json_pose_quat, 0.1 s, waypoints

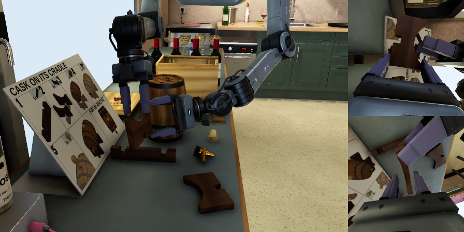R 694 -47 172, 26 19 -95, -7 98 18, 40. L 640 -29 126, 59 -80 -11, -8 -19 98, 80. Base. Camera 1430 290 464, -89 -28 -36, -30 95 0
{"right": {"position": [0.694, -0.047, 0.172], "rotation": [0.136, -0.024, 0.986, 0.093], "gripper": 0.040}, "left": {"position": [0.640, -0.029, 0.126], "rotation": [0.613, 0.724, 0.168, 0.268], "gripper": 0.080}, "base": [0.000, 0.000, 0.000]}

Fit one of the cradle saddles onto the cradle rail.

{"right": {"position": [0.700, -0.043, 0.151], "rotation": [0.137, -0.028, 0.985, 0.098]}, "left": {"position": [0.640, -0.030, 0.126], "rotation": [0.612, 0.724, 0.168, 0.270], "gripper": 0.070}}
